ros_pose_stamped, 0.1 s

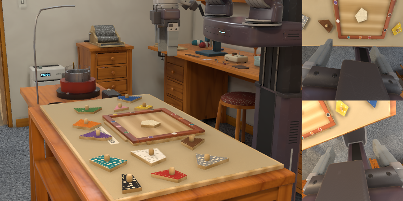R 348 -27 1103, 0 0 -100, 0 -100 0, 94. L 416 264 1112, 0 0 -100, 0 -100 0, 94. Base. Camera 772 1460 1281, -24 -94 -26, -97 25 0
right_pose: {position: {x: 0.3484, y: -0.0272, z: 1.1032}, orientation: {x: 1.000, y: 0.000, z: -0.001, w: 0.000}}
right_gripper: {position: 0.0940}
left_pose: {position: {x: 0.4155, y: 0.2637, z: 1.1120}, orientation: {x: 1.000, y: 0.000, z: -0.001, w: 0.000}}
left_gripper: {position: 0.0940}
base: {forward: 0.0000, left: 0.0000, turn_left: 0.000}

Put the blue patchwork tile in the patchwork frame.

right_pose: {position: {x: 0.3488, y: -0.0274, z: 1.1030}, orientation: {x: 1.000, y: 0.000, z: 0.000, w: 0.000}}
left_pose: {position: {x: 0.4159, y: 0.2636, z: 1.1119}, orientation: {x: 1.000, y: 0.000, z: -0.001, w: 0.000}}
base: {forward: -0.0079, left: 0.0102, turn_left: -0.082}
